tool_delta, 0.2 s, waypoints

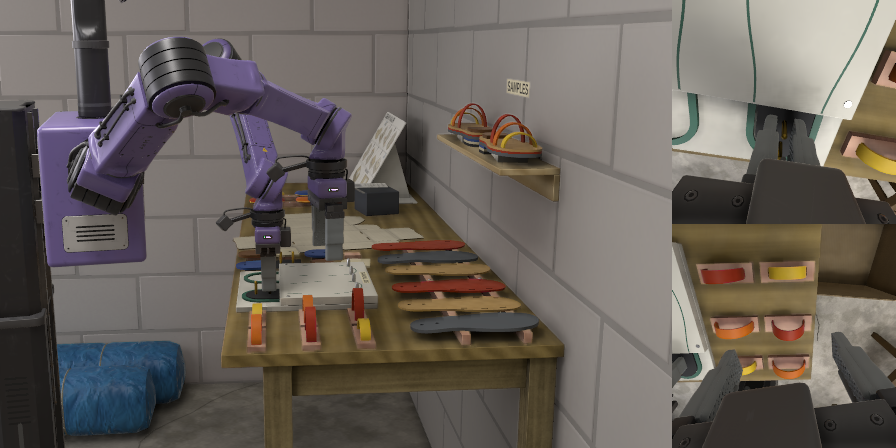R -17 348 1408, 0 100 0, 23 0 -97, 94. L -138 480 1625, 0 100 0, 8 0 -100, 16. Base. Camera 520, 0 21 98, 100 0 0

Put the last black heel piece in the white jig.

R500500500501500500500 L500500490501500499500 B500500500
